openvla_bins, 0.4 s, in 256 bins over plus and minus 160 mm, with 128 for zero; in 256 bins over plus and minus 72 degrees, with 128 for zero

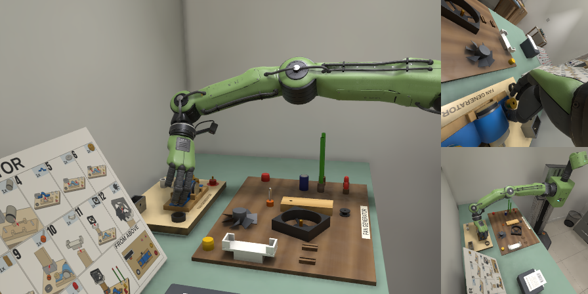R -103 114 983, -25 95 21, 17 26 -95, 32, tips 15 23 124, 24 71 126, 6 70 125, -10 40 66. Base. Camera 428, -3 -96 -27

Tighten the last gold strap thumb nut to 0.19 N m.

129 128 129 122 103 139 82 128 129 128 128 126 128 128 128 128 128 128 128 128 128 128
